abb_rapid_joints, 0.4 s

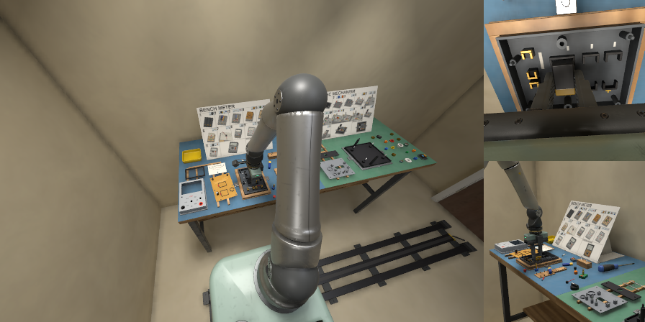R joints 15 34 11 121 -14 26 -83, 466 -41 34, 0 0 -100, 100 -1 0, 25. Torso joints 518. Base. Head -14 48. Camera 9 131 727, 64 -16 -75, -24 -97 0
MoveAbsJ [14.6,33.5,10.8,121.4,-13.9,26.3,-82.7], vmax, fine, tool0;
g_MoveTo 25.3;
Set_torso [518.2];
Set_base [0.0,0.0,0.0];
Set_head [-14.0,48.4];

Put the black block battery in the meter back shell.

MoveAbsJ [14.3,34.8,10.4,121.4,-14.3,24.9,-82.4], vmax, fine, tool0;
g_MoveTo 0.0;
Set_base [0.0,-0.1,0.0];
